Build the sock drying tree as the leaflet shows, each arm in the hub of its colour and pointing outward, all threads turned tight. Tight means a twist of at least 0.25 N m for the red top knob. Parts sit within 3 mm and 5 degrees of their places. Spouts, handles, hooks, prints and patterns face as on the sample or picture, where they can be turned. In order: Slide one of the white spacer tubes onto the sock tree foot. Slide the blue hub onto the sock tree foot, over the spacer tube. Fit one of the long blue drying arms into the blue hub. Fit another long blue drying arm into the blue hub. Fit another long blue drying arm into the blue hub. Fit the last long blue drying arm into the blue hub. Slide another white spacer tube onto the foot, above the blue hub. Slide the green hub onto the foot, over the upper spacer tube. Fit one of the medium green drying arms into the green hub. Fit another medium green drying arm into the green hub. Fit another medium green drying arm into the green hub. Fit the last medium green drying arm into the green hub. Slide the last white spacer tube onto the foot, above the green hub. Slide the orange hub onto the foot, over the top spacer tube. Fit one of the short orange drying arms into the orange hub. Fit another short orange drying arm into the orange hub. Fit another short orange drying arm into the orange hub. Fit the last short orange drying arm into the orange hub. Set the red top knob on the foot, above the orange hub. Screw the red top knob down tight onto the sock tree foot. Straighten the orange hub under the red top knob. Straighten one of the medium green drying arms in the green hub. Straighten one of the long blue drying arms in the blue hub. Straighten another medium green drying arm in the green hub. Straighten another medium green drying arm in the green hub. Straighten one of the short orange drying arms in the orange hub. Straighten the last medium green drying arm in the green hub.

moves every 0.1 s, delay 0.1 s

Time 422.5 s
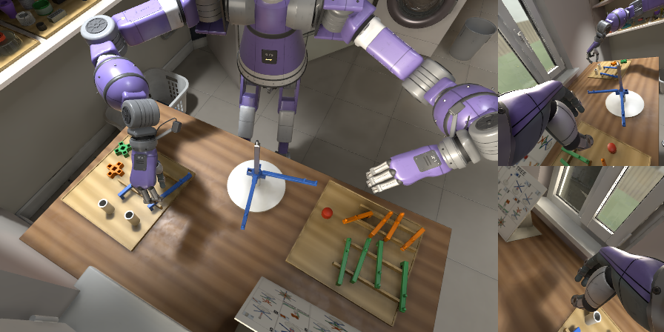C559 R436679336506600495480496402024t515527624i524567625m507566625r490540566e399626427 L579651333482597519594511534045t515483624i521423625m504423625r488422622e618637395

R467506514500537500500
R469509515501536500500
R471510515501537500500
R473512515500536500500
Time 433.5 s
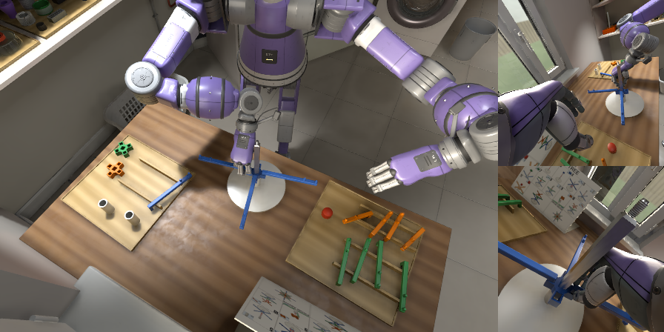C559 R497700367502600498473499404007t514535624i524556625m505557625r490543555e429641399 L579651333482597519594511534045t515483624i521423625m504423625r488422622e618636395

hold
R499502501497499497500 L504501497500497500500
R498505502495499495500t502520492i497490496m500490495 L509501492500492500500
R498505502496499496500t501507498i499497499m500496499 L516501486500487500500
R499502501499500498500t500499500i500501500m500501500 L520501482500484500500
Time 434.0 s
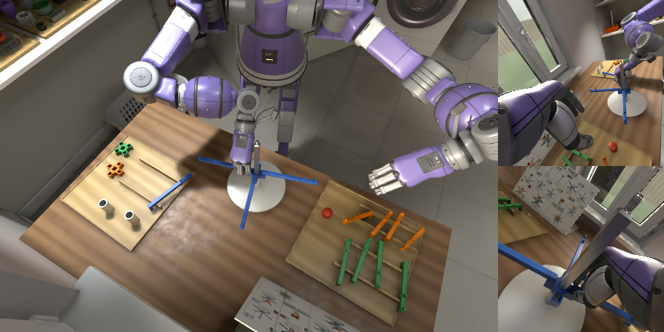C559 R497701367506600495474497404007t514535624i524556625m505557625r490543555e427642401 L581651331481596518592511539045t515483624i521423625m504423625r488422622e618636395

Rt500499500i501501500m500501500 L519502483500485500500
Rt500498500i500502500m500502500 L514502488500489500500
Rt500498500i500502500m500502500 L508501494500494500500
Rt500495500i500507500m500507500r500499502
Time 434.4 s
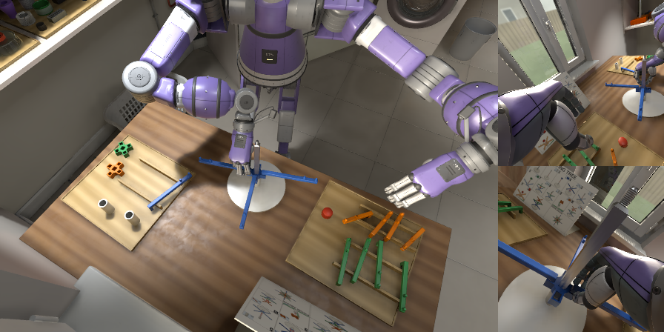C559 R497701367507600494473496404011t514532624i524558625m505559626r490543555e426642402 L588651325478596515582511556045t515483624i521423625m504423625r488422622e620635396

Ri500507500m500507499r500499505 L500500499
R500500500r500497506
R499497501t501499500m501502500r500498507
R496492501500501500500r500499505e496493500
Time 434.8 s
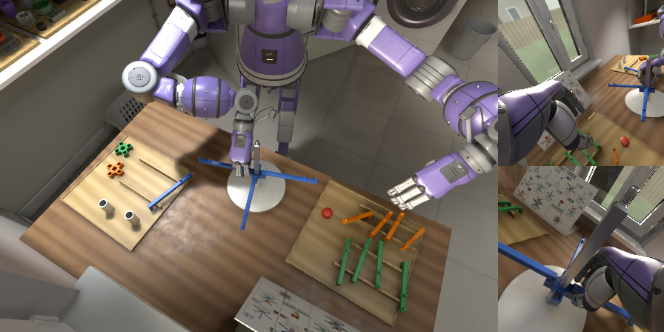C559 R497702367507600494473496404023t514528624i524565625m505566625r490541560e426642402 L589651324477596514581511557045t515483624i521423625m504423625r488422622e620635396

R488486500500504500500r500500504e492489502
R479483498500508500500e488488506
R467482495500516500500e484490509
R457484492500524500500t500499500e484492511
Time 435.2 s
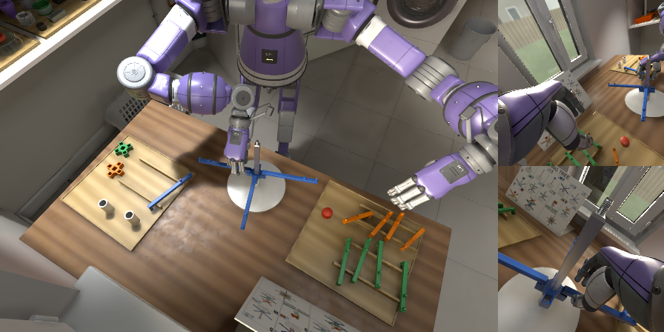C559 R491696367507600493466496406024t515528624i524566625m506566625r490540565e421638404 L589651324477596514581511557045t515483624i521423625m504423625r488422622e620635396

R451488490500531500500e486495511
R449491488500535500500e489496510
R452496489501535500500e494499506
R454497490501537500500e497500503
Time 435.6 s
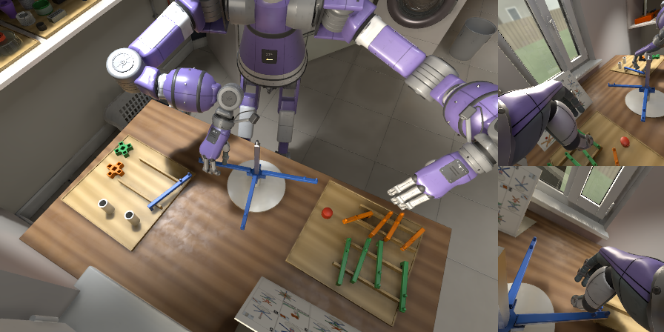C559 R474691362505600491434497425024t515527624i524566625m506566625r490540566e417636407 L589651324477596514581511557045t515483624i521423625m504423625r488422622e620635396

R459500491500537500500e500493497
R461503491500536501500e502485493
R464506491500535501500e504485492
R466507490500536500500e506491492
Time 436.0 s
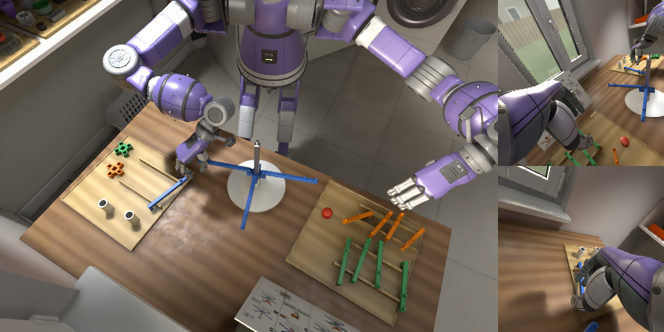C559 R456691358500600491405497468024t515527624i524566625m506566625r490540566e416634407 L589652324478596514581511557045t515483624i521423625m504423625r488422622e620635396

R467511490500536500500e508501493
R467515490500536500500e509509494
R466517489500536500500e510512494
R465520488500535500500e512512492
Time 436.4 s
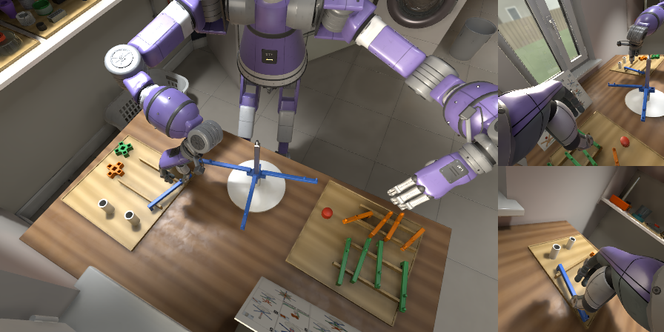C559 R440696353495600492403498525024t515527624i524566625m506566625r490540566e420634404 L589651324478596514581511557045t515483624i521423625m504423625r488422622e620635396

R465521488500533500500
R468518488499529500500
R475515491499523500500
R483510494500515501500
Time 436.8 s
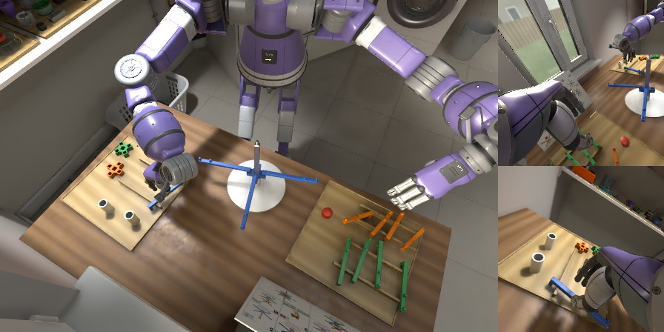C559 R428703348493600495421498562024t515527624i524566625m506566625r490540566e424638401 L589651324478596514581511557045t515483624i521423625m504423625r488422622e620635396

R491506497500507501500
hold
R500500500
hold
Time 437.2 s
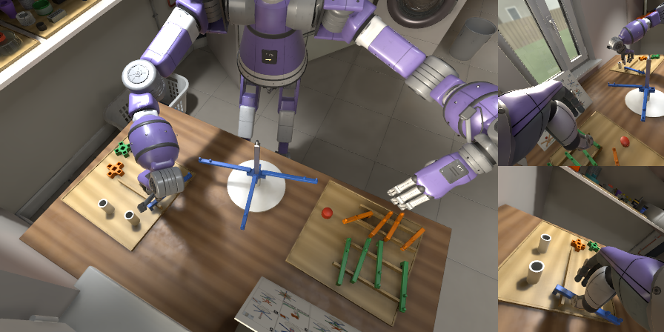C559 R424706346492600496431497572024t515527624i524566625m506566625r490540566e428640399 L589651324478596514581511557045t515483624i521423625m504423625r488422622e620635396

R499500500
R495504498
R490509496
R486516494
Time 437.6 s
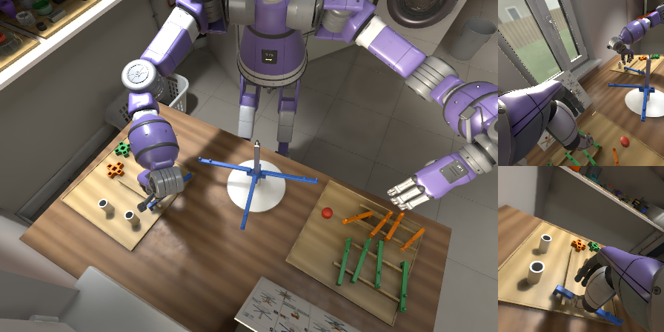C559 R423707346492600495430498572024t515527624i524566625m506566625r490540566e428640399 L589651324478596514581511557045t515483624i521423625m504423625r488422622e620635396

R485521493
R489523495
R495522498
R498516500
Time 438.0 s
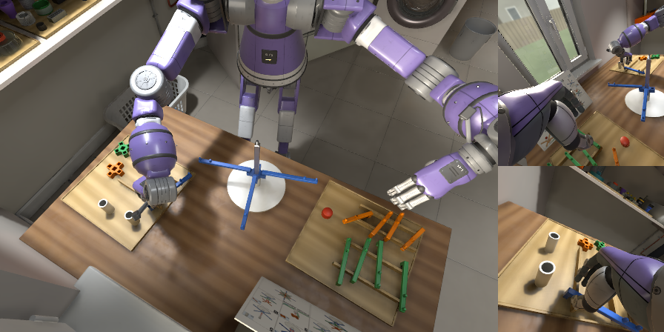C559 R418714344492600496430497572024t515527624i524566625m506566625r490540566e433643397 L589652324478596514581511557045t515483624i521423625m504423625r488422622e620635396

R499510500
hold
hold
hold
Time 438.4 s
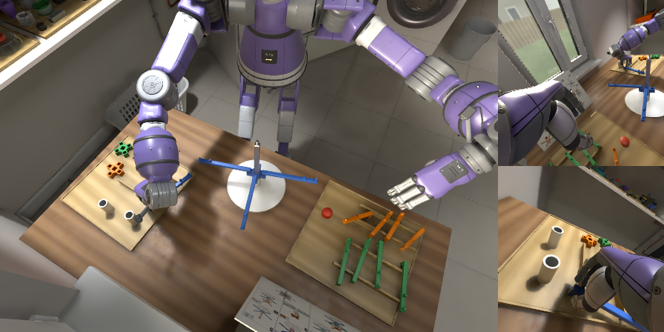C559 R417719343492600496430498572024t515527624i524566625m506566625r490540566e436646397 L589651324478596514581511557045t515483624i521423625m504423625r488422622e620635396

R500501500t500504500i499495500m500495500
hold
Rt500504500i500495500m500495500
Rt500504500i500495500m500494500
Ri500495500m500494500
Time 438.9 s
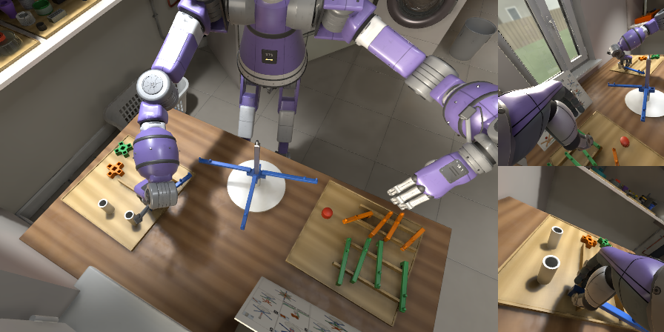C559 R417719344492600496430497572017t515530624i523561625m506563626r490540566e436646397 L589651324478596514581511557045t515483624i521423625m504423625r488422622e620635396

Rt500503500i500495500m500494499
Rt500504500i500494500m500493499
Rt500499500i500500499m500494499
Rt500504499i499497499m500498499
